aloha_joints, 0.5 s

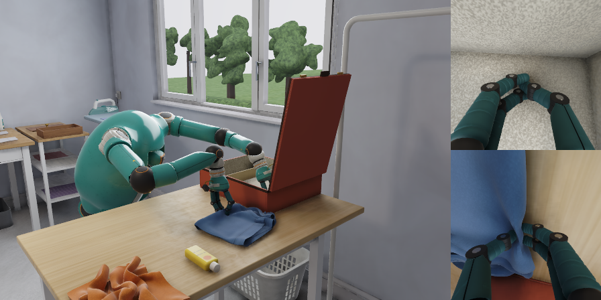R joints 84 63 -46 106 -109 98 80, 546 -230 22, 16 -7 -98, -90 40 -17, 3, tips 0 -21 144, 12 0 145, -12 -1 145. L joints 105 29 -64 60 -117 60 -67, 723 -42 20, 47 -30 -83, -54 -84 -1, 0, tips 0 -2 141, 12 -3 144, -12 10 136. Torso joints 358. Base. Camera 951 -1545 624, -28 93 -25, 96 28 -1
[1.824, 0.505, -1.113, 1.055, -2.037, 1.042, -1.175, 0.00, 0.000, -0.002, 0.141, 0.012, -0.003, 0.144, -0.012, 0.010, 0.136, 1.472, 1.106, -0.809, 1.842, -1.910, 1.714, 1.399, 0.03, 0.000, -0.021, 0.144, 0.012, 0.000, 0.145, -0.012, -0.001, 0.145, 0.358, 0.000, 0.000, 0.000]

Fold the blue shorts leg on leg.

[1.801, 0.485, -1.134, 1.028, -2.047, 1.031, -1.181, 0.00, 0.000, -0.020, 0.129, 0.012, 0.012, 0.136, -0.012, 0.015, 0.137, 1.470, 1.119, -0.799, 1.877, -1.891, 1.730, 1.421, 0.00, 0.000, 0.005, 0.132, 0.012, -0.017, 0.135, -0.012, -0.018, 0.135, 0.357, 0.000, 0.000, 0.000]
